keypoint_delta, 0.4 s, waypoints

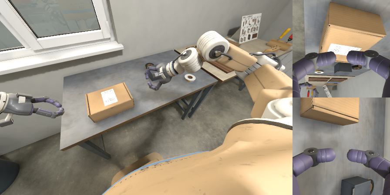R 5 346 403, -66 68 32, -33 -65 68, 14, tips 0 -15 130, 0 15 131. L -358 350 233, 39 82 42, -73 -1 68, 13, tips 0 15 130, 0 -14 131. Base. Head -27 50. Camera 537, 0 77 64, 100 0 0

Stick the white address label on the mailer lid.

R500501501498496502501502496t500500500i500500500 L496499498498500501504500495t500500500i500500500 B500500500
